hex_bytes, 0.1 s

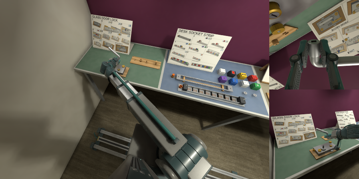R -149 647 669, 20 50 84, -78 -44 44, 22. Camera 1642, 0 86 50, 100 0 0

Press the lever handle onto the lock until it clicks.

86889C7937DF71868BFFF
